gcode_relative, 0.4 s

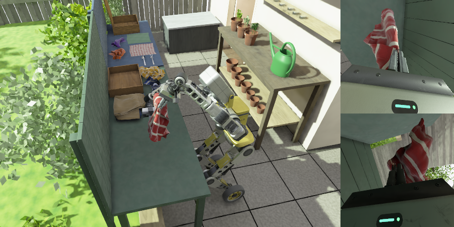R 549 -17 1005, 19 93 -30, -98 20 0, 2. L 510 95 1239, 52 -17 -84, 78 -32 55, 3. Base. Camera 769 1112 2112, -22 -71 -66, -95 32 -3

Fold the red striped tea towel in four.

T1 G91 G1 X-8.3 Y-36.7 Z29.0 A-0.4 B0.3 C-0.1 S0.0
T2 G91 G1 X0.0 Y0.0 Z0.0 A0.0 B0.0 C0.0 S5.2
